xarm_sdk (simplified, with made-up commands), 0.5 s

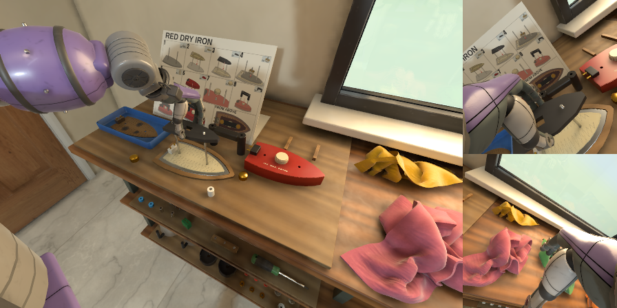R 462 -202 218, 0 0 -100, 100 0 0, 96, tips 15 -12 123, 21 106 124, 4 106 125, -13 107 122. L 440 424 140, 0 2 -100, -97 -23 0, 52, tips 15 -12 124, 23 -79 126, 6 -79 126, -10 -43 56. Base. Head 41 43. Camera 176 55 456, 55 48 -68, 65 -76 0
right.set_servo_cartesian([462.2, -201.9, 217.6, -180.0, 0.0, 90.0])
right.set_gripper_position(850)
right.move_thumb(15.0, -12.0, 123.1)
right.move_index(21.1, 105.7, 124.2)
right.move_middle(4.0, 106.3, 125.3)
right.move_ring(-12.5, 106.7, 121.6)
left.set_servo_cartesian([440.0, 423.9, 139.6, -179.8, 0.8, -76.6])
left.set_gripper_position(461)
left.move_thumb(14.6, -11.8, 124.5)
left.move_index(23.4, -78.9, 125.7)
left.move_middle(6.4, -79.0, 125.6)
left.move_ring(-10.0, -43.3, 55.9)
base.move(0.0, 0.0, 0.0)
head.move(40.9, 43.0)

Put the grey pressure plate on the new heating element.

right.set_servo_cartesian([462.1, -202.3, 217.8, -179.9, 0.0, 90.0])
left.set_servo_cartesian([439.8, 423.8, 118.2, -179.7, 0.9, -76.6])
left.set_gripper_position(330)
left.move_thumb(17.1, -42.8, 118.4)
left.move_index(22.8, -64.3, 123.4)
left.move_middle(5.4, -64.5, 122.1)
left.move_ring(-9.9, -42.9, 56.0)
head.move(40.8, 43.0)
